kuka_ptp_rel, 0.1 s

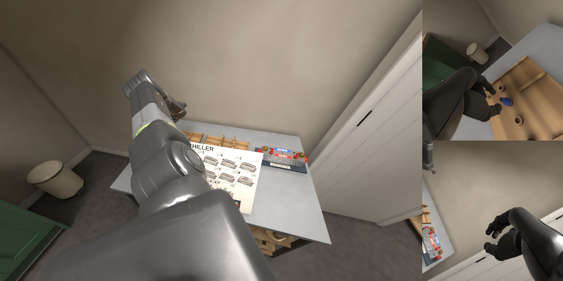R joints 100 44 -69 95 -52 46 133, 479 -29 583, 39 55 -74, -9 82 56, 14, tips 15 32 124, 24 61 126, 6 61 125, -10 40 66, -21 39 60. L joints 35 97 -95 63 85 -52 119, 43 817 97, 1 -1 -100, 76 -65 1, 10, tips 15 -29 125, 15 -65 125, 6 -43 74, -10 -40 66, -22 -39 60. Torso joints 366. Base. Head 67 44. Camera 23 78 701, 27 66 -70, 92 -39 0

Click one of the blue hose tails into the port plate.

R: PTP_REL {A1 0.00, A2 0.05, A3 0.02, A4 0.05, A5 0.01, A6 0.00, A7 0.00}
L: PTP_REL {A1 -0.33, A2 -0.55, A3 -0.44, A4 -0.74, A5 0.61, A6 0.63, A7 -0.22}
L: GRIP(10.1)
